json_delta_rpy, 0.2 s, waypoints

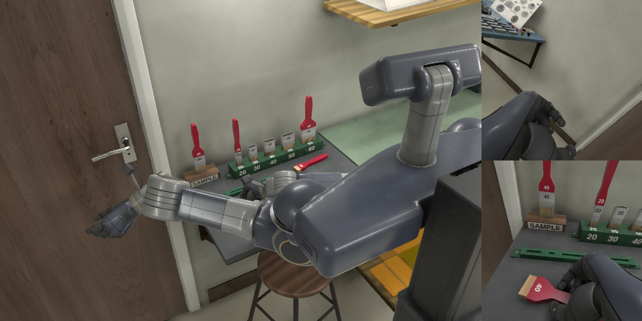R 526 161 15, 13 48 -87, 97 -26 0, 9, tips 16 30 125, 15 64 126, 6 44 74, -10 41 66, -21 39 59. L 576 606 119, 58 68 -44, 77 -63 4, 18, tips 15 -24 125, 16 -70 126, 6 -44 74, -10 -40 66, -21 -39 59. Base. Camera -401 527 959, 74 -30 -60, -42 -90 -7

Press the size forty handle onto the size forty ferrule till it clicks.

{"right": {"position": {"x": 0.5, "y": -0.5, "z": -1.8}, "rotation": {"roll": -0.1, "pitch": 0.0, "yaw": 0.0}, "grip": 0.03, "thumb": {"thumb_x": -1.0, "thumb_y": 5.0, "thumb_z": 0.0}, "index": {"index_x": 0.0, "index_y": -5.0, "index_z": 0.0}, "middle": {"middle_x": 0.0, "middle_y": 0.2, "middle_z": 0.4}, "ring": {"ring_x": -0.1, "ring_y": 0.4, "ring_z": -0.4}, "little": {"little_x": -0.5, "little_y": -0.1, "little_z": 0.2}}, "left": {"position": {"x": 0.3, "y": 0.0, "z": -0.4}, "thumb": {"thumb_x": 0.1, "thumb_y": 0.1, "thumb_z": 0.0}, "index": {"index_x": -0.1, "index_y": 0.2, "index_z": 0.0}, "middle": {"middle_x": -0.1, "middle_y": -0.1, "middle_z": 0.2}, "ring": {"ring_x": -0.1, "ring_y": -0.1, "ring_z": -0.1}, "little": {"little_x": 0.3, "little_y": 0.0, "little_z": 0.0}}}
